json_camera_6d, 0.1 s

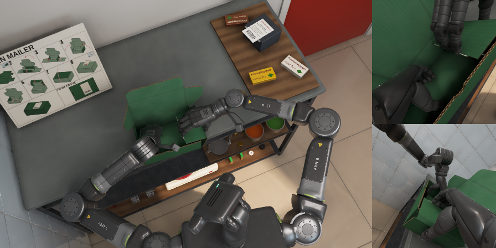R 21 31 1367, -36 50 79, -88 10 -46, 75, tips 15 -9 124, 20 83 125, 4 81 125, -12 85 122, -28 89 109. L -112 75 1413, 4 44 90, -4 90 -44, 60, tips 15 -9 125, 21 -84 125, 4 -84 125, -12 -85 122, -27 -87 110. Base. Camera 2191, -4 -41 -91
{"right": {"position": [0.021, 0.031, 1.367], "rotation": [0.307, 0.862, -0.402, -0.880, 0.096, -0.465], "gripper": 0.075, "thumb": [0.015, -0.009, 0.124], "index": [0.020, 0.083, 0.125], "middle": [0.004, 0.081, 0.125], "ring": [-0.012, 0.085, 0.122], "little": [-0.028, 0.089, 0.109]}, "left": {"position": [-0.112, 0.075, 1.413], "rotation": [0.998, 0.020, -0.053, -0.041, 0.898, -0.437], "gripper": 0.060, "thumb": [0.015, -0.009, 0.125], "index": [0.021, -0.084, 0.125], "middle": [0.004, -0.084, 0.125], "ring": [-0.012, -0.085, 0.122], "little": [-0.027, -0.087, 0.110]}, "base": [0.000, 0.000, 0.000]}

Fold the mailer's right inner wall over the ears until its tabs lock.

{"right": {"position": [0.022, 0.033, 1.374], "rotation": [0.307, 0.861, -0.405, -0.928, 0.176, -0.329], "gripper": 0.072, "thumb": [0.015, -0.008, 0.124], "index": [0.021, 0.078, 0.125], "middle": [0.003, 0.081, 0.125], "ring": [-0.012, 0.080, 0.122], "little": [-0.028, 0.090, 0.109]}, "left": {"position": [-0.112, 0.080, 1.420], "rotation": [0.998, 0.022, -0.056, -0.046, 0.885, -0.464], "gripper": 0.062, "thumb": [0.015, -0.009, 0.125], "index": [0.022, -0.083, 0.125], "middle": [0.004, -0.090, 0.126], "ring": [-0.012, -0.085, 0.122], "little": [-0.027, -0.087, 0.110]}, "base": [0.000, 0.000, 0.000]}
